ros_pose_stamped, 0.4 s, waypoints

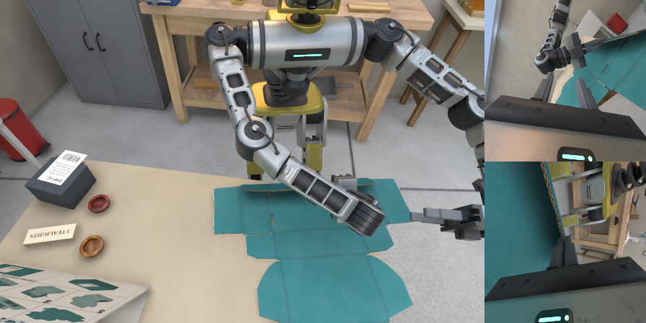R 347 57 44, -81 1 -59, -59 -1 81, 3. L 487 221 110, -17 -99 5, -35 1 -94, 44. Base. Camera 785 -211 681, -65 4 -76, 6 100 -1
right_pose: {position: {x: 0.3475, y: 0.0565, z: 0.0437}, orientation: {x: 0.632, y: -0.630, z: -0.322, w: 0.316}}
right_gripper: {position: 0.0029}
left_pose: {position: {x: 0.4874, y: 0.2206, z: 0.1102}, orientation: {x: 0.064, y: -0.688, z: 0.699, w: 0.186}}
left_gripper: {position: 0.0436}
base: {forward: 0.0000, left: 0.0000, turn_left: 0.000}

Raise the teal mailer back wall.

right_pose: {position: {x: 0.3225, y: 0.0513, z: 0.1391}, orientation: {x: 0.687, y: -0.687, z: -0.169, w: 0.167}}
right_gripper: {position: 0.0005}
left_pose: {position: {x: 0.4875, y: 0.2122, z: 0.0957}, orientation: {x: 0.070, y: -0.682, z: 0.703, w: 0.189}}
